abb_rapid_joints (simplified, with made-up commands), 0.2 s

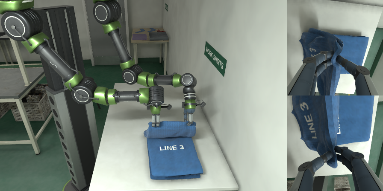R joints -39 28 65 40 -96 88, 463 182 223, 0 0 -100, 69 -72 -1, 1, tips 0 -13 143, 12 4 147, -12 5 146. L joints 17 16 84 35 -80 117, 595 309 223, 0 0 -100, 70 -72 0, 1, tips 0 9 143, 12 -9 146, -12 -9 147. Torso joints 836. Base. Camera 1066 -532 927, -61 63 -49, 73 68 -3
T_ROB_R: MoveAbsJ [-39.0,28.2,65.2,40.4,-95.7,88.3], v10, fine, tool0;
T_ROB_R: g_MoveTo 1.1;
T_ROB_R: Set_thumb [0.0,-13.3,143.4];
T_ROB_R: Set_index [11.5,4.5,146.6];
T_ROB_R: Set_middle [-11.5,5.3,146.0];
T_ROB_L: MoveAbsJ [16.6,15.8,84.0,35.4,-80.3,117.4], v10, fine, tool0;
T_ROB_L: g_MoveTo 0.8;
T_ROB_L: Set_thumb [0.0,8.8,143.1];
T_ROB_L: Set_index [11.5,-9.3,146.2];
T_ROB_L: Set_middle [-11.5,-8.8,146.8];
Set_torso [835.5];
Set_base [0.0,0.0,0.0];

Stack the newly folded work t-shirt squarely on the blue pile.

T_ROB_R: MoveAbsJ [-37.5,27.0,65.4,41.1,-94.5,85.2], v50, fine, tool0;
T_ROB_R: g_MoveTo 0.1;
T_ROB_R: Set_thumb [0.0,14.4,127.9];
T_ROB_R: Set_index [11.5,-19.6,131.7];
T_ROB_R: Set_middle [-11.5,-18.4,132.4];
T_ROB_L: MoveAbsJ [15.1,17.0,81.1,34.3,-78.6,117.9], v60, fine, tool0;
T_ROB_L: g_MoveTo 0.0;
T_ROB_L: Set_thumb [0.0,-17.1,127.2];
T_ROB_L: Set_index [11.5,14.1,133.2];
T_ROB_L: Set_middle [-11.5,16.8,132.9];
Set_base [-0.1,0.1,0.0];
